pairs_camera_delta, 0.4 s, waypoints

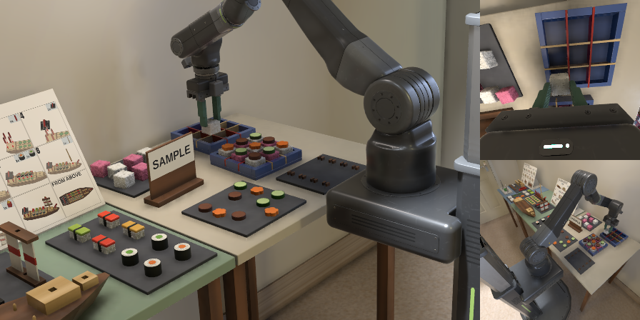R -80 -109 2161, 6 92 38, 72 -30 63, 37. Base. Camera 800, -6 -92 -38

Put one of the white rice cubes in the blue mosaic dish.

position x=+0 y=+5 z=+1 rotation rx=+0.1 ry=+0.0 rz=-0.1 grip=-3 | base forward=+0 left=+0 turn_left=+0.0
